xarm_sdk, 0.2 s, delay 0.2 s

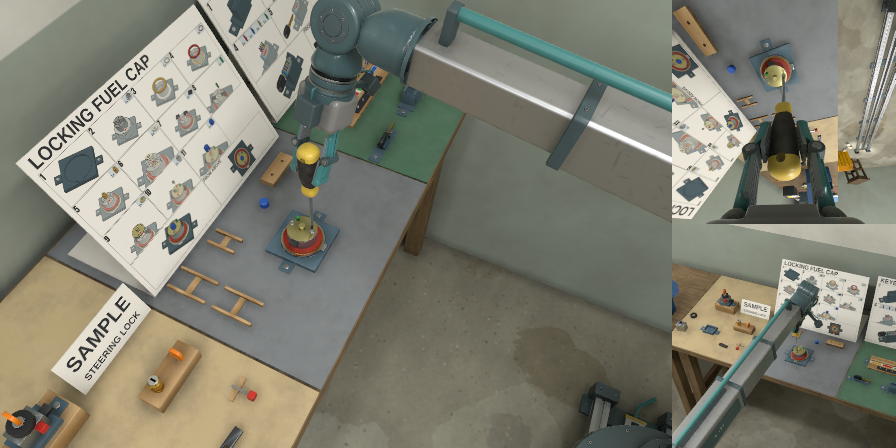R 772 -387 210, 22 23 -95, -73 69 -1, 32. Base. Camera 748 157 828, -2 -58 -81, -100 2 1
arm.set_servo_cartesian([772.2, -386.9, 210.1, -179.6, 18.5, -133.3])
arm.set_gripper_position(284)
base.move(0.0, 0.0, 0.0)

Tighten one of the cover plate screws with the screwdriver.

arm.set_servo_cartesian([772.5, -385.6, 202.2, -179.7, 18.2, -162.6])
arm.set_gripper_position(175)
